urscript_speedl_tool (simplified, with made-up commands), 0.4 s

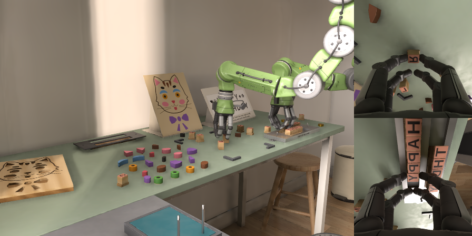R 452 372 1476, 0 100 -8, 67 -6 -74, 23, tips 19 -19 146, 18 20 146, -18 7 142, -18 -8 142. L 180 378 1371, -7 100 -1, 14 0 -99, 19, tips 19 18 146, 18 -17 146, -18 -9 143, -18 10 143. Base. Camera 1170, 0 22 98, 100 0 0

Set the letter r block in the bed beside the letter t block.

right: speedl(in_tool([0.022, -0.010, -0.066, 0.00, 0.00, 0.02]), a=5)
right: rq_move(200)
right: set_thumb([0.000, -0.003, 0.001])
right: set_index([0.000, 0.003, 0.001])
right: set_middle([0.000, 0.022, 0.006])
right: set_ring([0.000, -0.019, 0.006])
left: speedl(in_tool([0.049, -0.020, -0.114, 0.04, 0.00, 0.59]), a=5)
left: rq_move(249)
left: set_thumb([0.000, -0.025, -0.014])
left: set_index([0.000, 0.029, -0.019])
left: set_middle([0.000, 0.029, -0.014])
left: set_ring([0.000, -0.027, -0.017])
set_base([0.000, 0.000, 0.000])
